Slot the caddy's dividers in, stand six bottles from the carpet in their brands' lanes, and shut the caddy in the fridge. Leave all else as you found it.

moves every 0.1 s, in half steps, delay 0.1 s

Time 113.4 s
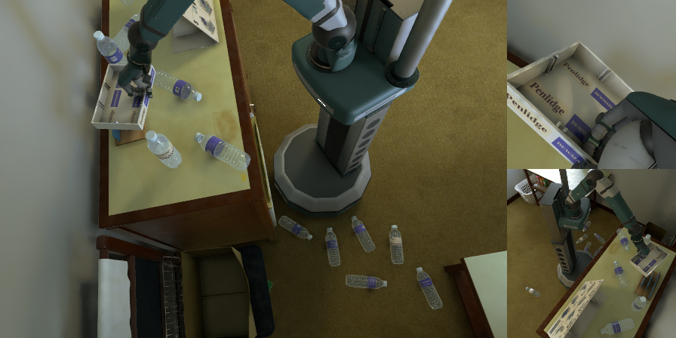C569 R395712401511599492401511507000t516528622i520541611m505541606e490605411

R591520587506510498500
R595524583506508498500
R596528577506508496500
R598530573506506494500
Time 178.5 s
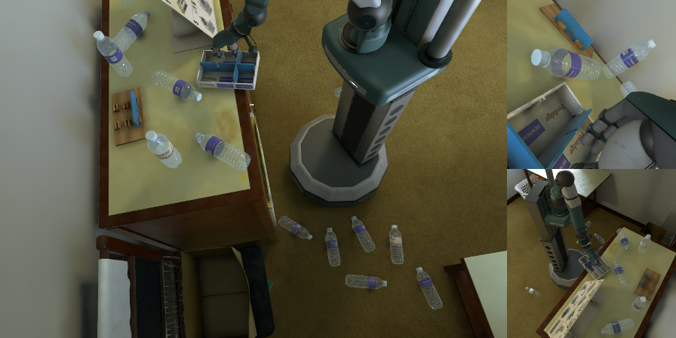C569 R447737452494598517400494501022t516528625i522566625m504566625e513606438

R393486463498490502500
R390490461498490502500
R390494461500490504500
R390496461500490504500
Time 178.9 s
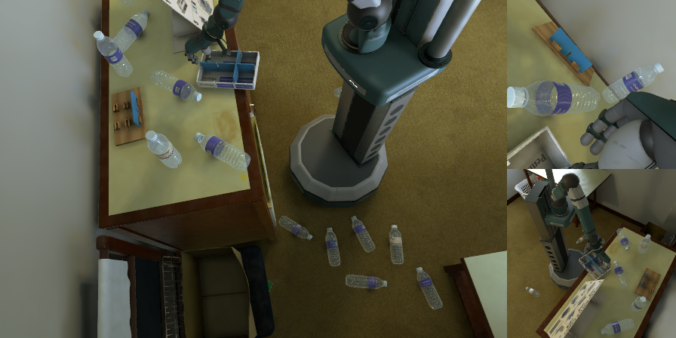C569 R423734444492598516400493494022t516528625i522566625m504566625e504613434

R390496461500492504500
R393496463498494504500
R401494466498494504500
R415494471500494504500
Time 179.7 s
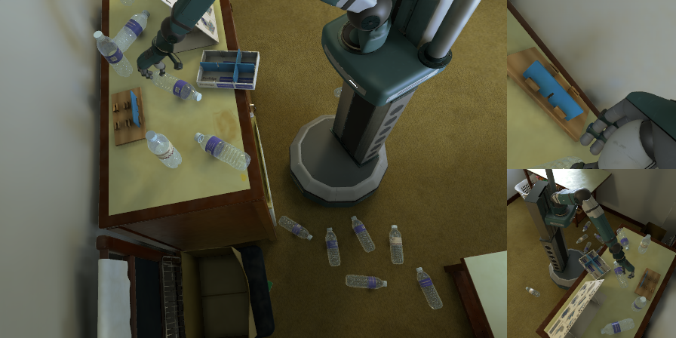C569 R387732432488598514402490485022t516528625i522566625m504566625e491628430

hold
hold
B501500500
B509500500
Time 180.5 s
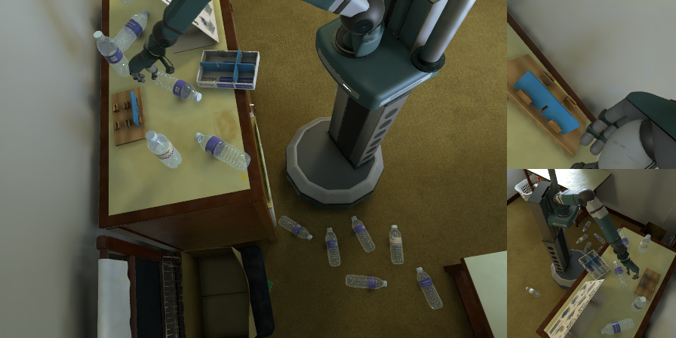C569 R377732426487598514402489485022t516528625i522566625m504566625e478628423

B544500499
B533500500
B517500500
R504496502
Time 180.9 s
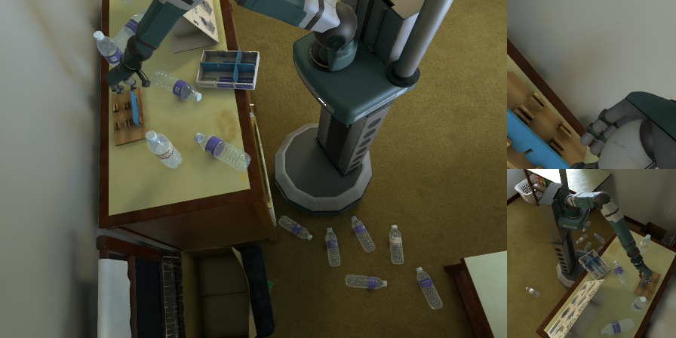C569 R361733418487598514402489485022t516528625i522566625m504566625e465628416

hold
hold
hold
hold
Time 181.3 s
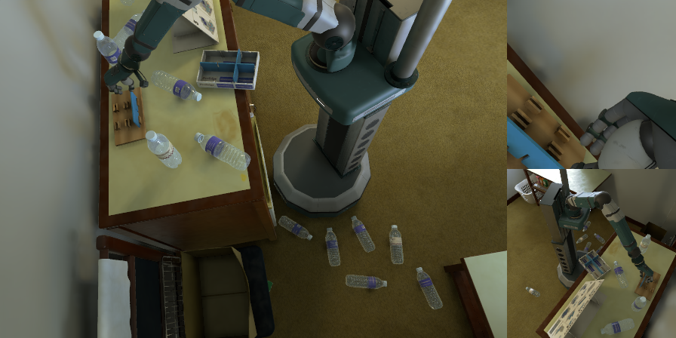C569 R362732418487598514402489486022t516528625i522566625m504566625e465628416

hold
R502506500
R500518498
R498528498
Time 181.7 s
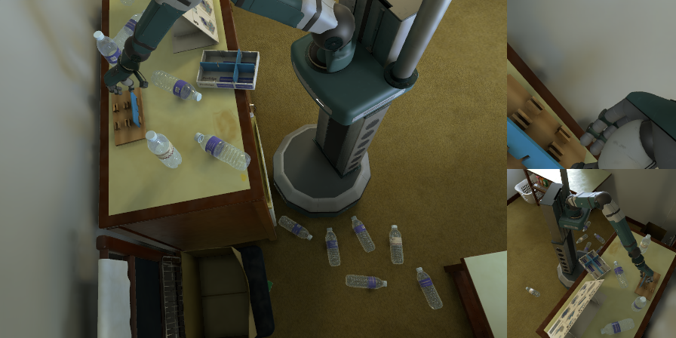C569 R362733418487598514402489485022t516528625i522566625m504566625e465629416

R498534500
R500540500
R500538500
R500534500
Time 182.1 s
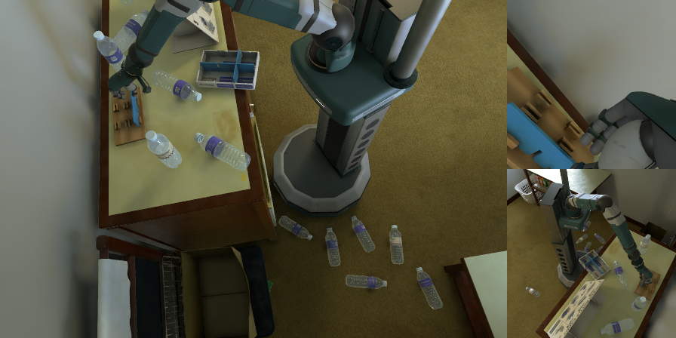C569 R362741418487598514402489485022t516528625i522566625m504566625e462634416

R500528500
R500520500
R500512500
hold
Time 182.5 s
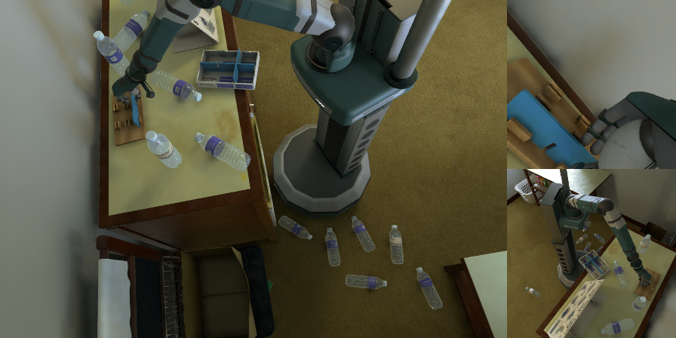C569 R361747418487598514402489485022t516528625i522566625m504566625e460637416

hold
R500500500
hold
Rt500505500i499495500m501495500
hold
Rt500505500i500495500m500494500
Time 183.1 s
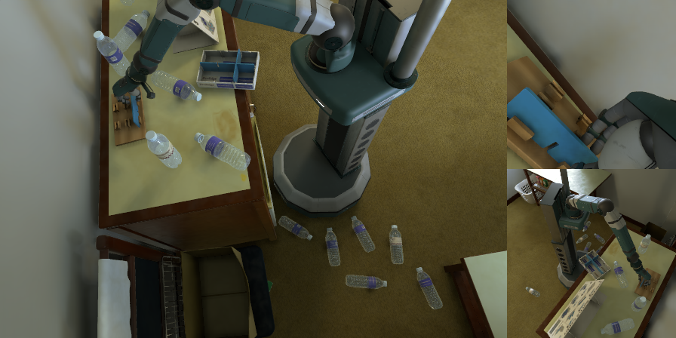C569 R361747418487598514402489485018t516530625i521564625m504564626e460637416

Rt499505500i500495500m500494500
Rt499505500i500495500m500495500
Rt500505500i500495500m500494500
Rt500505500i500494500m500494500
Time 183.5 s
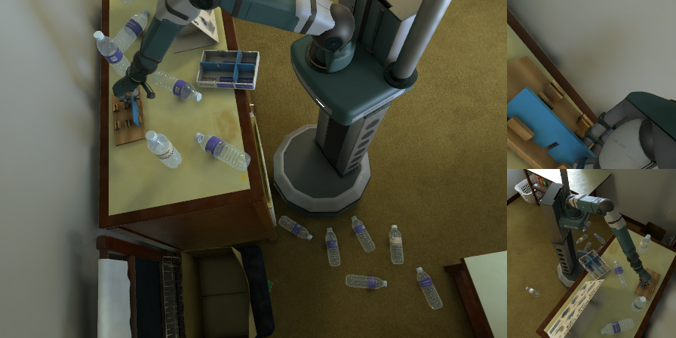C569 R361747418487598514402489485006t515536625i521558626m504557626e460637416

Rt500505500i500494500m500494500
Rt500503499i500498499m500498499
Rt501507497i500497498m500498498
R500502500t501512495i499496497m500497497
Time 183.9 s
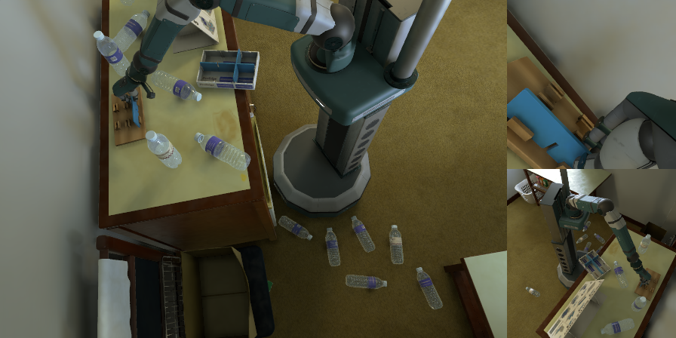C569 R361747418487598514402489485001t515537625i521553626m504554626e460637416

Rt501513495i499494497m500496497
Rm500495498
hold
Rm501494498
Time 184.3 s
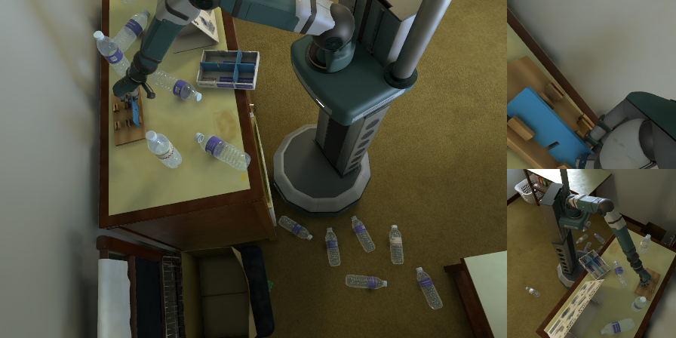C569 R361747418487598514402489485000t515539624i521553625m504555626e460637416

hold
hold
R500494500
R500484500
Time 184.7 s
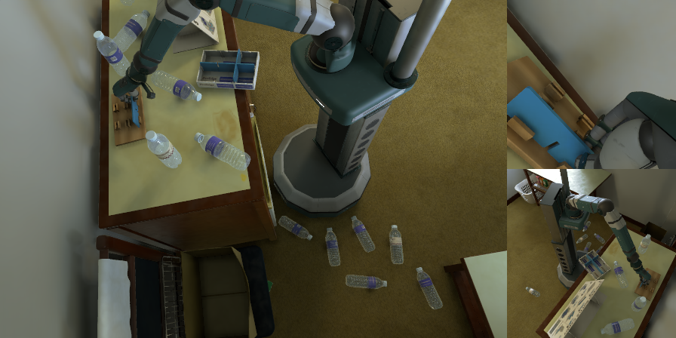C569 R361747418487598514402489485000t515539624i520553625m504554626e460637416

R504472502
R510460503500502500500
R527448512
R548444522500504500500
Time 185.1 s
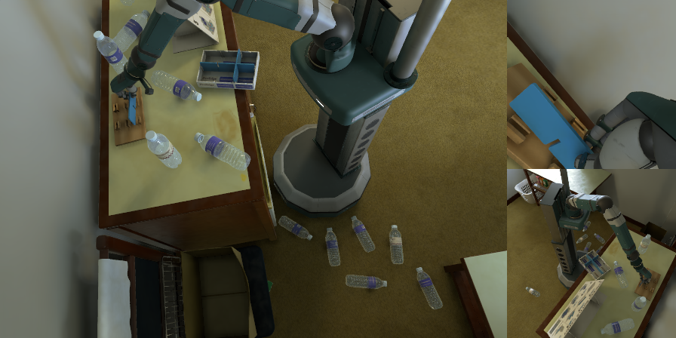C569 R364739419487598514402489486000t515539624i521554625m504554626e464630416

R573446536500506500500
R594452546500508500500
R605462551500512500500
R611472555500512498500
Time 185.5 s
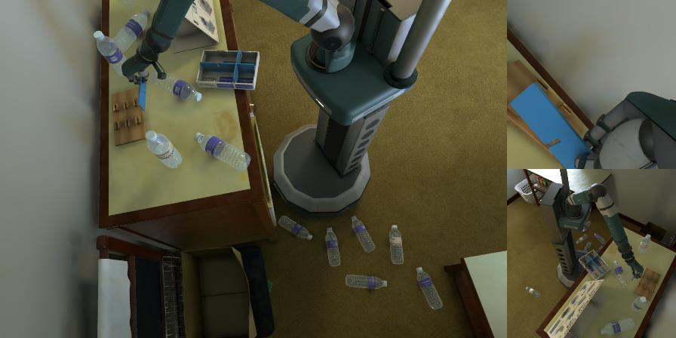C569 R383728428486598515401487492000t515539624i521554625m504554626e477614419

R613482557500514498500
R611490559500516498500
R614496561498518498500
R611502559498520498500
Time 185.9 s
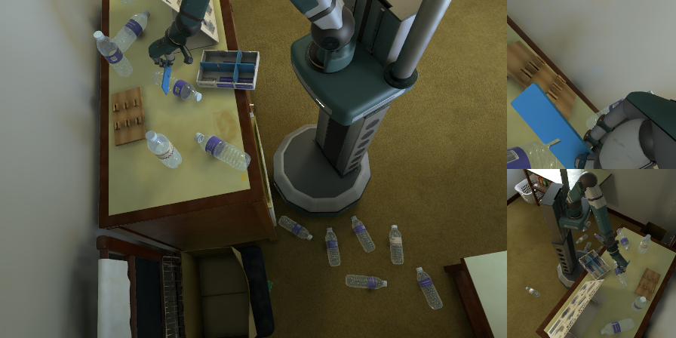C569 R407725440488598516401487504000t515539624i521554625m504554626e491604423

R605504557498520498500
R595506552500518496500
R572506540500514496500
R547504528500510498500
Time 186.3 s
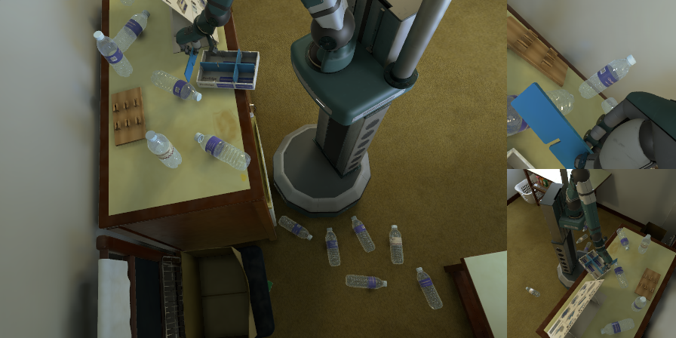C569 R427726449491598516402488517000t515539624i521554625m504554626e500600426

R523502516
hold
hold
hold
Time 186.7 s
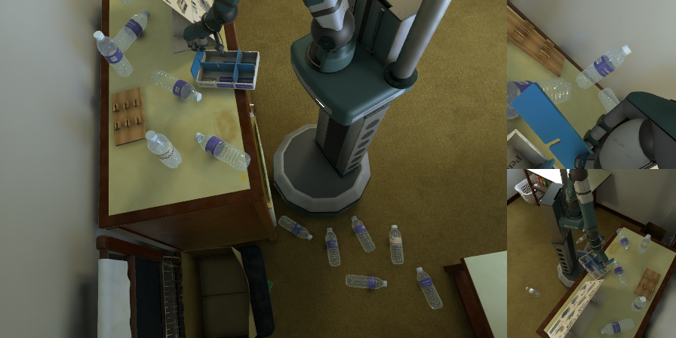C569 R430726451492598516402489519000t515539624i521554625m504554626e501599426

R500500502
hold
R500500502
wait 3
B496500500
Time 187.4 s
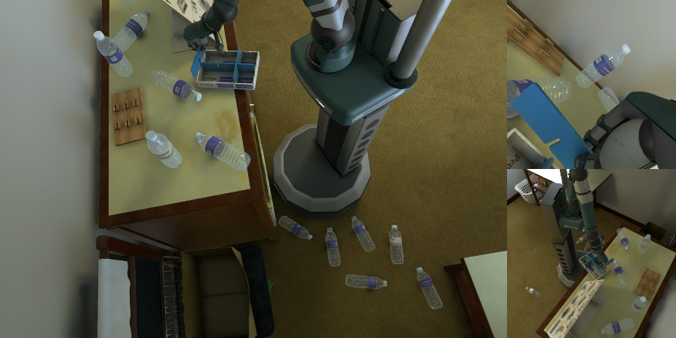C569 R430727452492598517402489519000t515539624i521554625m504554626e501599427

B484500500
B471500500
B465500500
B470500500
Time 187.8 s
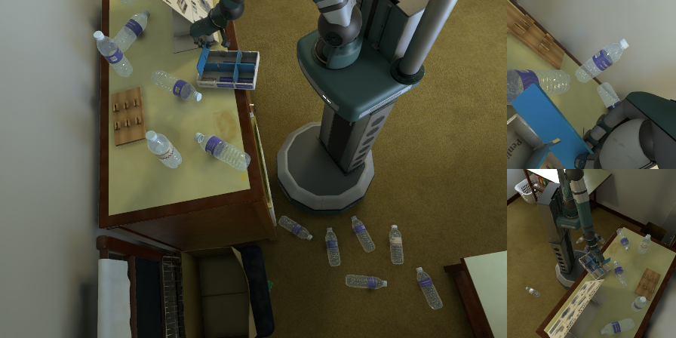C569 R439726457492598517403489519000t515539624i521554625m504554626e510599432

B485500500
R494504497500500500500i500494498m500495497
hold
hold
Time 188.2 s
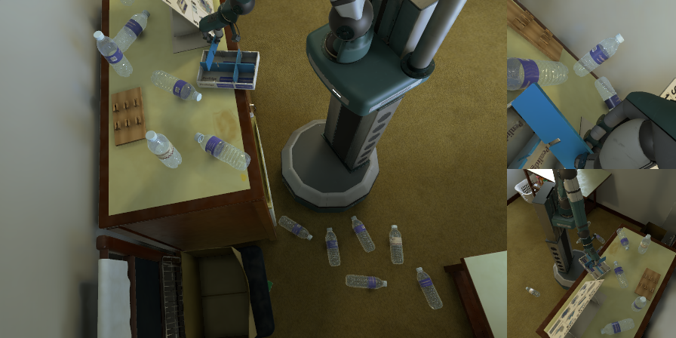C569 R442727458492598517403489519000t515540624i521554625m504553625e513599434

hold
R500498500
hold
hold
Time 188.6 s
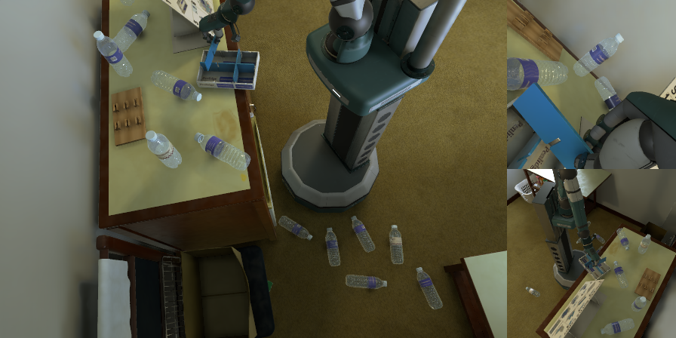C569 R442727459492598517403489519000t515540624i521554625m504553625e513599434

hold
R487498493500496500500
R470498482502492498500
R456498474502486496500
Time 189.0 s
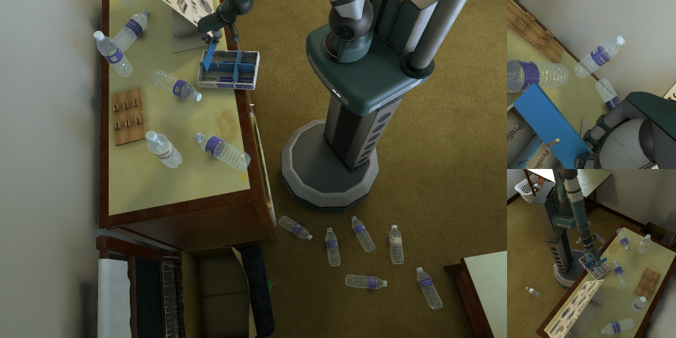C569 R439726457492598517402489516000t515540624i521554625m504553625e512600433

R449498468502484496500
R453498472502486498500
R464498479502490498500
R481500488
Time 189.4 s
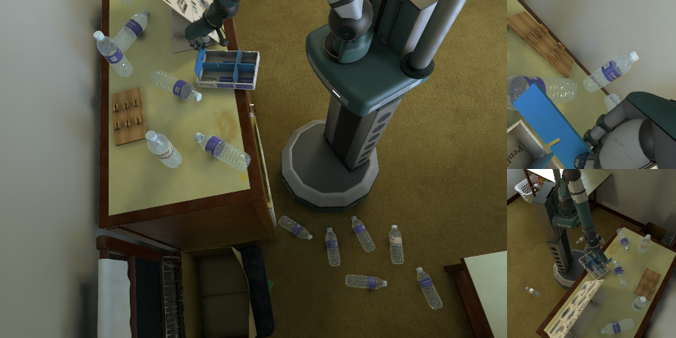C569 R430726452493598518401492507000t515540624i521554625m504553625e508602431

R494498495500498500500t499511496
hold
R500500498
B499500500
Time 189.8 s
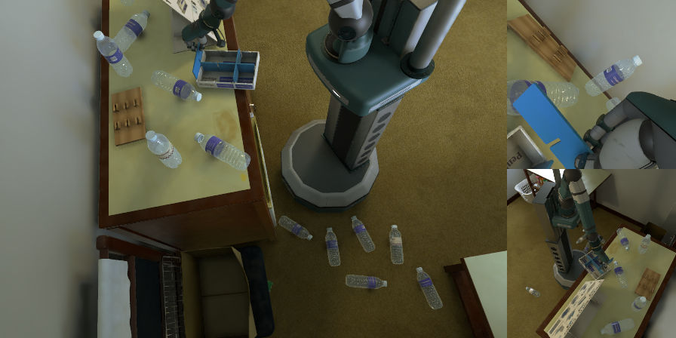C569 R429726451493598518400492506000t515540624i521554625m504553625e507602431

B490500500
B476500500
B466500500
B466500500
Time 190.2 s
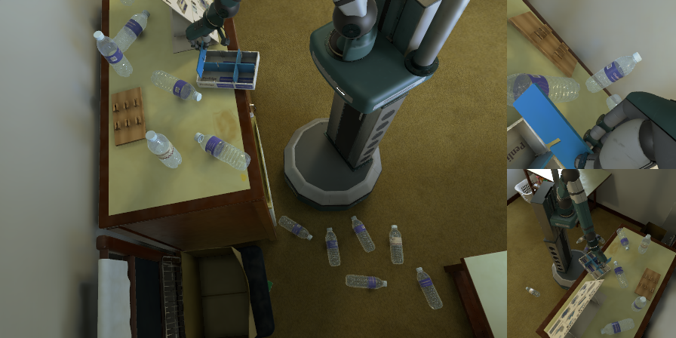C569 R436726455493598518400492506000t515540624i521554625m504553625e515602435

B476500500
hold
hold
hold
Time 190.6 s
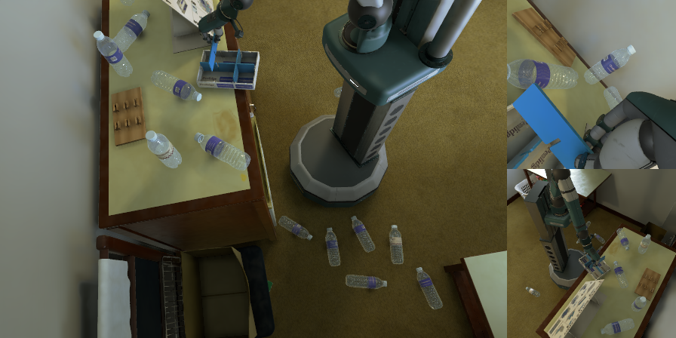C569 R442726458493598518400492506000t515540624i521554625m504553625e520602438

hold
hold
hold
hold
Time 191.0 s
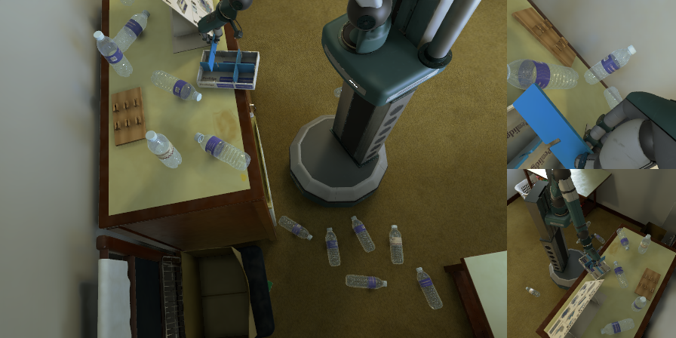C569 R442726458493598518400492506000t515540624i521554625m504553625e520602438

R500506500
R502514500
R502526498
R502532496
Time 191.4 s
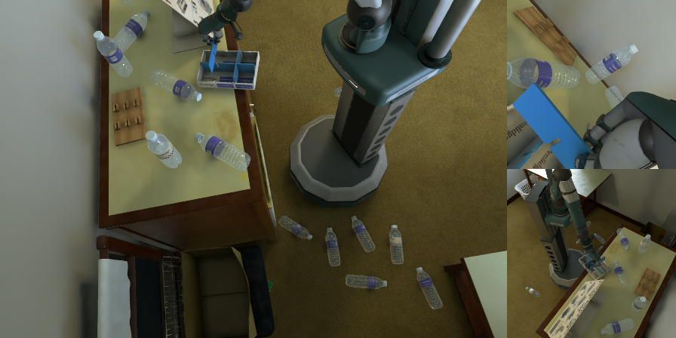C569 R442729458493598518400492506000t515540624i521554625m504553625e518603439

R502528496
R502518498
R502510500
hold
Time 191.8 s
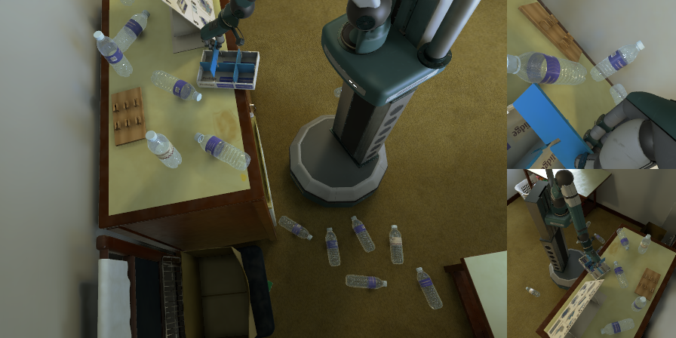C569 R442734458493598518400492506000t515540624i521554625m504553625e514606440

hold
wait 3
R500498498498500500500
hold
R500500498
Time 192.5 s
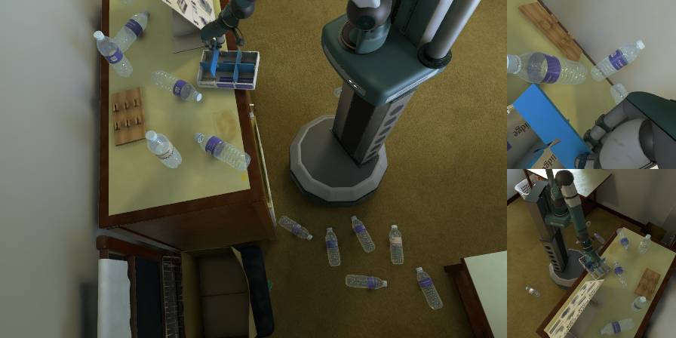C569 R442734457493598517401492506000t515540624i521554625m504553625e514605440

R500500498500500500500
hold
R500500500
R500502502
R500506502
R500510502
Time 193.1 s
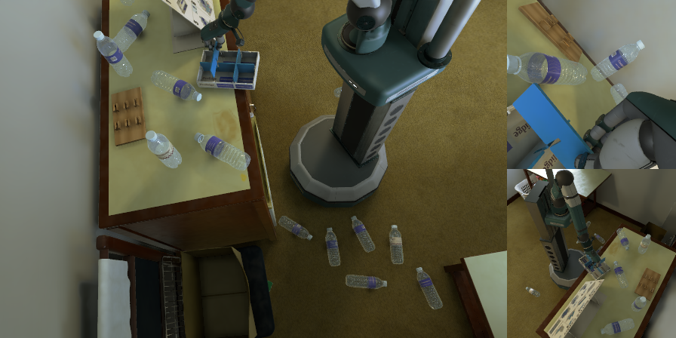C569 R442734457493598517400492506000t515540624i521554625m504553625e514606440

R500514502
R502516500
R502516500
R500512500
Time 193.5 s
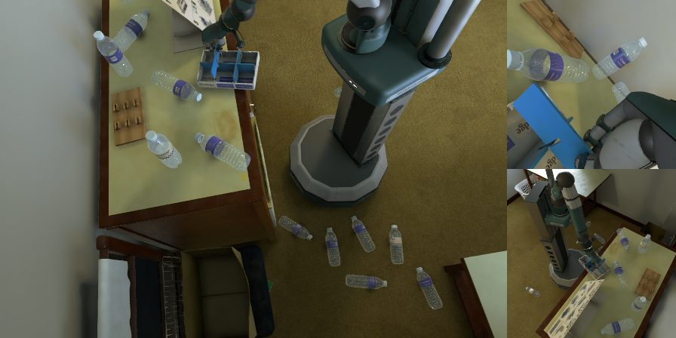C569 R442737458493598518400492506000t515540624i521554625m504553625e511608441

R500508500
R500504500
hold
hold
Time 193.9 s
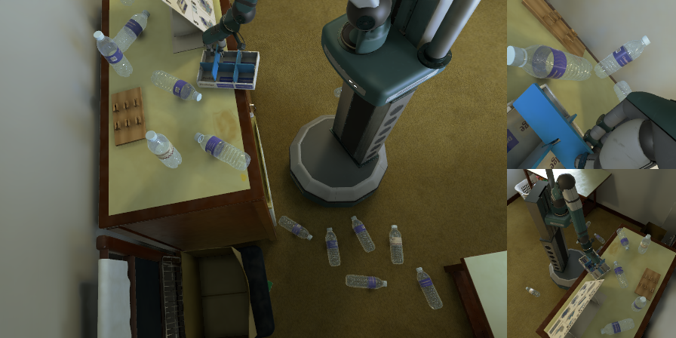C569 R442739458493598518401492506000t515540624i521554625m504553625e510609441

R500502500
R500506500
R500512500
R500516500
R500518500
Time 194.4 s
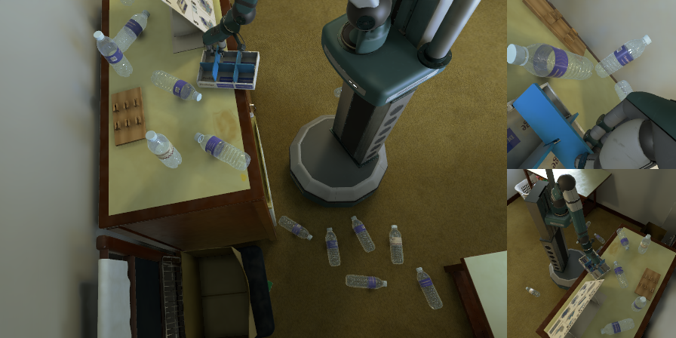C569 R442741458493598518400492506000t515540624i521554625m504553625e509610441

R500522500
R500526500
R500530498
R500524498
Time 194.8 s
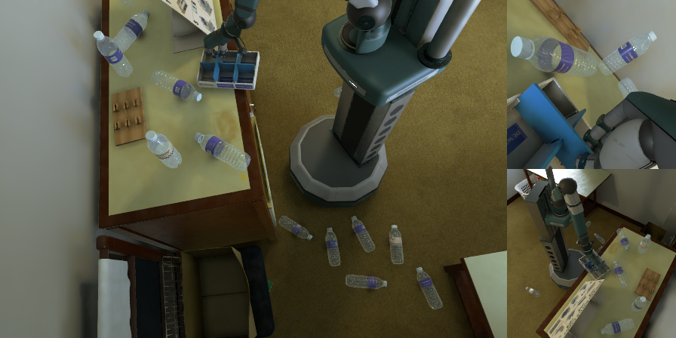C569 R442746458493598518400492506000t515540624i521554625m504553625e504614442

R500516500
R500508500
hold
hold
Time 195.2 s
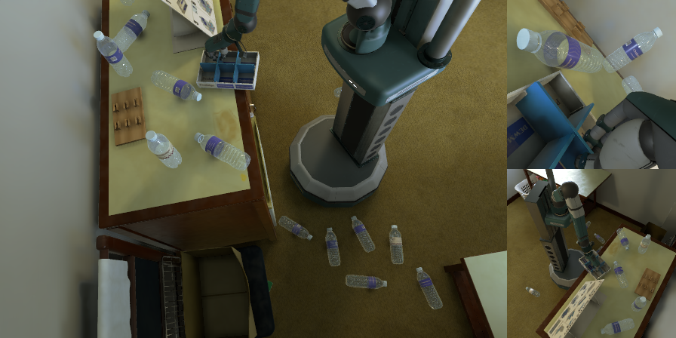C569 R442749458493598518401492506000t515539624i521554625m504554625e503616443

Rt499508497i500495498m500497498
Rt500503499i500498499m500499499
Rt500499500i500501500m500501500
Rt500497500i500503500m500503500
Rt500495500i500505500m500505500
Rt500496500
Rm500504500
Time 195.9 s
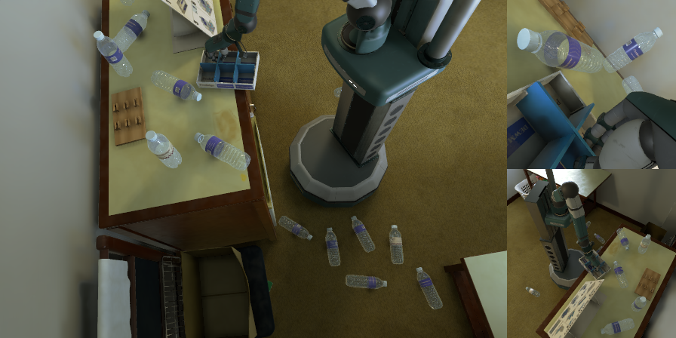C569 R442749458493598518401492506008t515535624i521559625m504558625e503616443

hold
Rt500499500i500501500
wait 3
R500500500494506499500
R500500502488514497500
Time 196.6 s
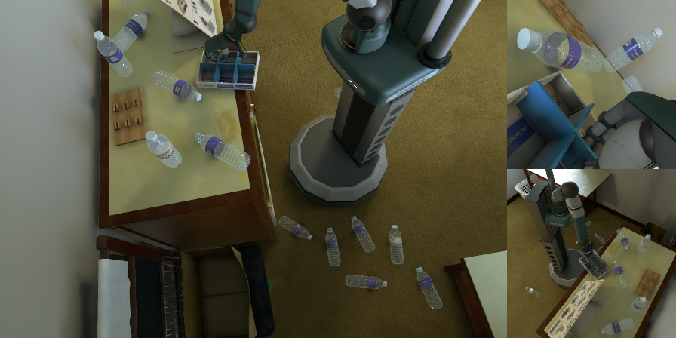C569 R442749457493598517401492507012t515533624i521560625m504560625e503616443

R498500504478526498500
R499500506472536498500
R499500508466544497500
R499500508463548493500
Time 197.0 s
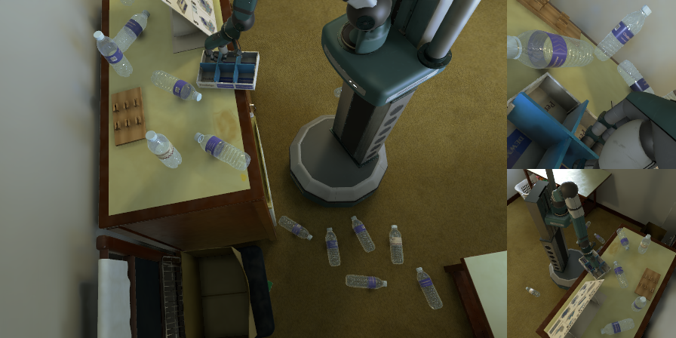C569 R442749458497600500404497529012t515533624i521560625m504560625e503615444

R501500508463550491500
R503502510467548487500
R503504514468544477500
R507506513471540470500
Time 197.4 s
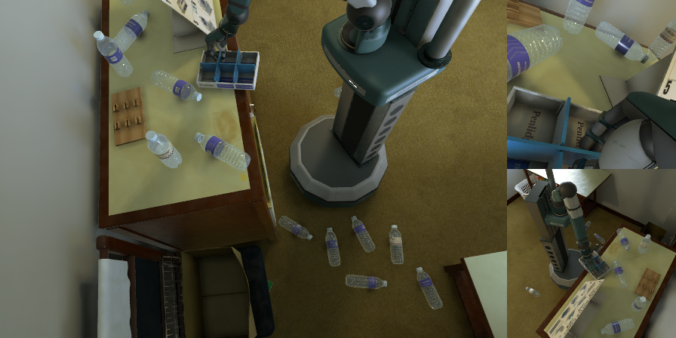C569 R443749458501596474422517560012t515533624i521560625m504561625e504616446

R513504515475538468500
R519504514477538470500m500499500
R525506512480544478500
R531506509483552485500t503502500m500499500
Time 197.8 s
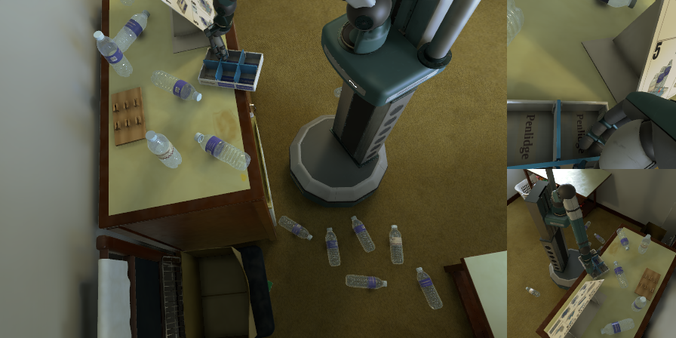C569 R446749461511588455449544574014t513531624i521560625m504561625e503617449

R534506503485558493500
R538508495488562499500t505503500
R537508489488564501500t505504500m499498499
R537508483488564501500
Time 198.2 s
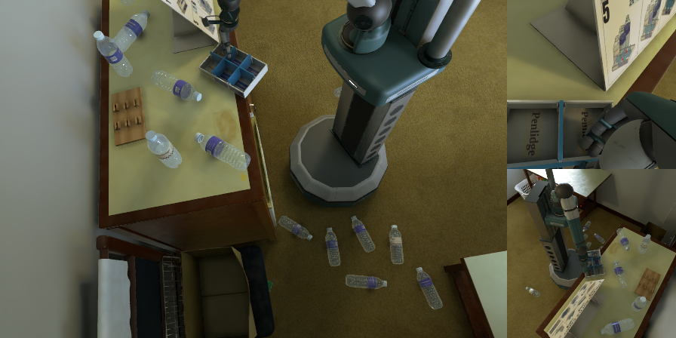C569 R452749462490583446485553584015t513531625i521560625m505562626e507614450

R534510477488560501500t505504499
R530512471490552501500t506505499
R518512470492538501500m498497498
R508510473494526501500t508507499
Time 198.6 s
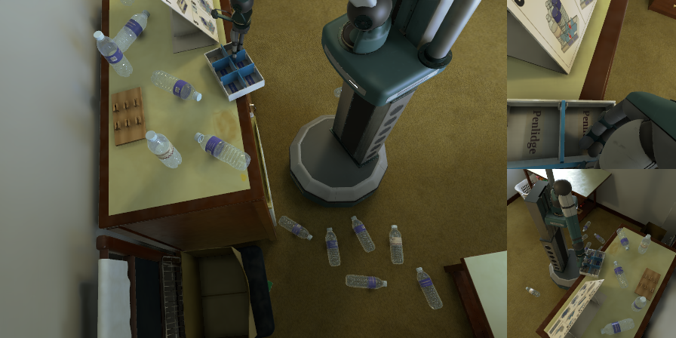C569 R459749461467579449517558579016t512530625i521560625m505562626e509612449

R500510478496514498500t508507498
Rt509508498m499496497
R497508484t510509498
hold
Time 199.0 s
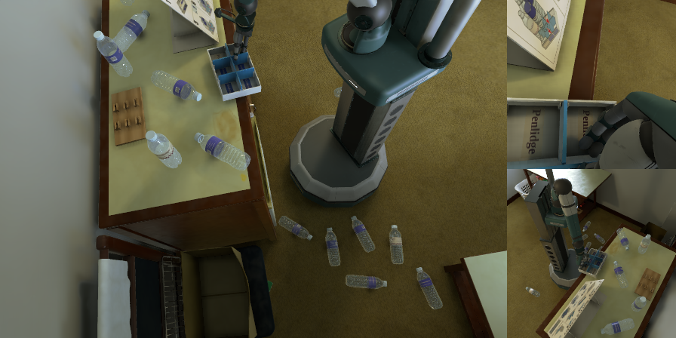C569 R459749460462578450523560577016t512530625i521560625m504562626e509611448

Rt511510498m499495497
R497508484498502500500t512511498
R497506490498508500500m499494497
R500504496496516500500t513512497
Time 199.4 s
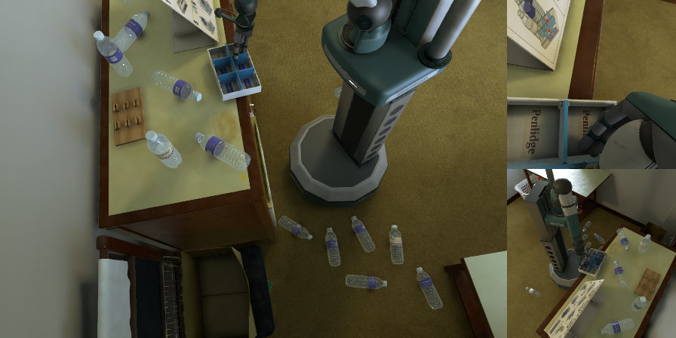C569 R459749460461578451524560577016t512530625i521560625m504563626e510611448

R499506492494524501500m499493497
R499506484494528501500t509511497
R501504484494526501500t503508498m500494498
R503502488496520500500t494501500i500499500m501500500
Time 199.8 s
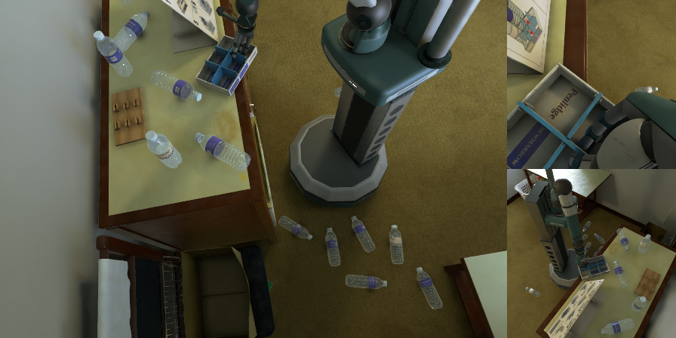C569 R460750459453576456536563569008t524537623i521560625m503559624e509611447

R501502494498510500500t491503499i500497499
Rt492503499
Rt496502499i500499499m501501500
Rt499501499
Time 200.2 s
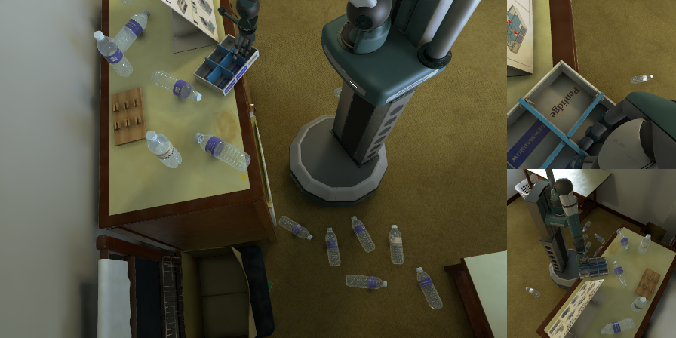C569 R460750459450576458541564566009t517536624i521559624m504561624e509611447

hold
R500500498500496500500t500501500
R500500498502490500500t500499500i500501500m499500500
R500498498504482500500t500497500i500502500m499502500
R500496496504476500500t500498500m499501500
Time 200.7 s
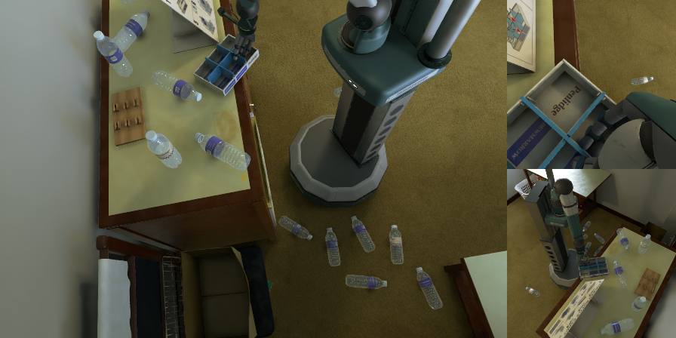C569 R460750458452576456537563568010t517535624i521560624m504561624e509611447

R500492496504474500500
R502484498504476498500
R502466498502484498500
R500452498502492500500
